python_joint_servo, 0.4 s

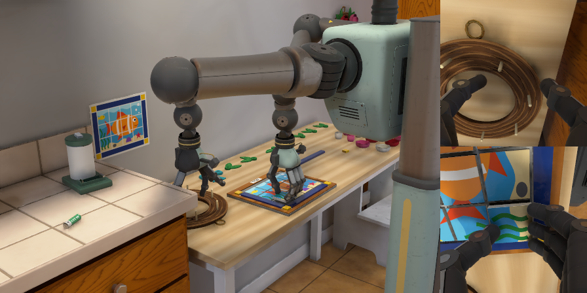R joints 100 -13 -119 111 -57 -1 23, 306 86 766, 0 0 -100, -99 -13 0, 30, tips 0 -24 145, 23 24 147, 0 24 147, -23 24 147. L joints 108 78 -122 125 -75 -5 52, 380 385 821, 1 -2 -100, -12 99 -2, 60, tips 0 39 145, 23 -101 131, 0 -38 147, -23 -102 129. Torso joints 674. Base. Camera -686 1192 1410, 72 -62 -32, -66 -75 -3
right.servo_j([1.742, -0.222, -2.080, 1.930, -1.001, -0.026, 0.401])
right.gripper.move(0.030)
right.move_thumb(0.000, -0.024, 0.145)
right.move_index(0.023, 0.024, 0.147)
right.move_middle(0.000, 0.024, 0.147)
right.move_ring(-0.023, 0.024, 0.147)
left.servo_j([1.887, 1.355, -2.130, 2.182, -1.309, -0.087, 0.912])
left.gripper.move(0.060)
left.move_thumb(0.000, 0.039, 0.145)
left.move_index(0.023, -0.101, 0.131)
left.move_middle(0.000, -0.038, 0.147)
left.move_ring(-0.023, -0.102, 0.129)
torso.move(0.674)
base.move(0.000, 0.000, 0.000)

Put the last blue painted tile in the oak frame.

right.servo_j([1.728, -0.218, -2.077, 1.922, -1.011, -0.033, 0.390])
right.gripper.move(0.016)
right.move_thumb(0.000, -0.011, 0.140)
right.move_index(0.023, 0.016, 0.145)
right.move_middle(0.000, 0.016, 0.145)
right.move_ring(-0.023, 0.016, 0.145)
left.move_thumb(0.000, 0.040, 0.145)
left.move_index(0.023, -0.103, 0.128)
